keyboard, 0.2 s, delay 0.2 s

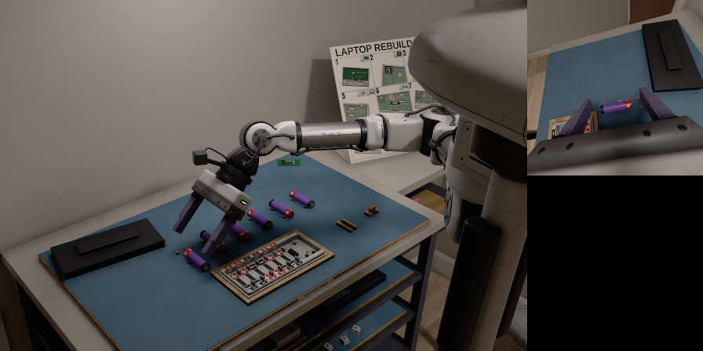R -123 661 922, -53 72 -45, -65 -1 76, 84. Camera 732, 1 50 87, 100 -1 0

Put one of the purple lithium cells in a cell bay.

-
